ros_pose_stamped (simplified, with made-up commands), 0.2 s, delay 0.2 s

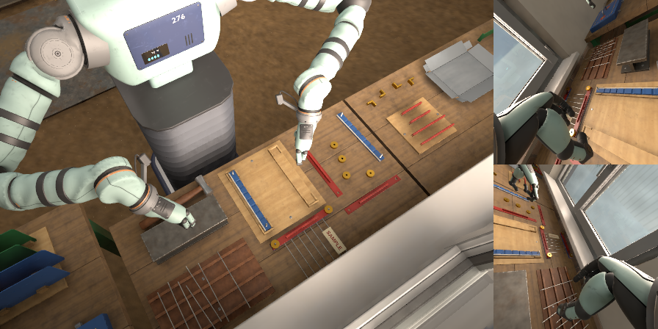R 446 -179 250, 0 0 -100, 82 57 0, 29, tips 12 11 105, 12 68 106, 5 37 62. L 419 189 171, -2 -2 -100, -84 54 1, 20, tips 14 -17 91, 14 -62 91, 5 -36 62. Base. Camera 709 -155 1001, -37 22 -90, 52 85 0
right_pose: {position: {x: 0.4463, y: -0.1787, z: 0.2503}, orientation: {x: 0.464, y: 0.886, z: -0.001, w: 0.001}}
right_gripper: {position: 0.0290}
right_thumb: {thumb_x: 0.0124, thumb_y: 0.0106, thumb_z: 0.1046}
right_index: {index_x: 0.0123, index_y: 0.0677, index_z: 0.1056}
right_middle: {middle_x: 0.0050, middle_y: 0.0369, middle_z: 0.0622}
left_pose: {position: {x: 0.4188, y: 0.1888, z: 0.1711}, orientation: {x: 0.480, y: -0.877, z: 0.002, w: 0.013}}
left_gripper: {position: 0.0196}
left_thumb: {thumb_x: 0.0139, thumb_y: -0.0170, thumb_z: 0.0906}
left_index: {index_x: 0.0137, index_y: -0.0618, index_z: 0.0914}
left_middle: {middle_x: 0.0051, middle_y: -0.0365, middle_z: 0.0621}
base: {forward: 0.0000, left: 0.0000, turn_left: 0.000}

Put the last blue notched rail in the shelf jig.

right_pose: {position: {x: 0.4463, y: -0.1788, z: 0.2504}, orientation: {x: 0.464, y: 0.886, z: -0.001, w: 0.001}}
right_gripper: {position: 0.0289}
right_thumb: {thumb_x: 0.0123, thumb_y: 0.0108, thumb_z: 0.1046}
right_index: {index_x: 0.0123, index_y: 0.0673, index_z: 0.1056}
right_middle: {middle_x: 0.0050, middle_y: 0.0368, middle_z: 0.0614}
left_pose: {position: {x: 0.4182, y: 0.2299, z: 0.1621}, orientation: {x: 0.607, y: -0.795, z: 0.001, w: 0.013}}
left_gripper: {position: 0.0197}
left_thumb: {thumb_x: 0.0135, thumb_y: -0.0165, thumb_z: 0.0906}
left_index: {index_x: 0.0135, index_y: -0.0621, index_z: 0.0914}
left_middle: {middle_x: 0.0051, middle_y: -0.0366, middle_z: 0.0615}
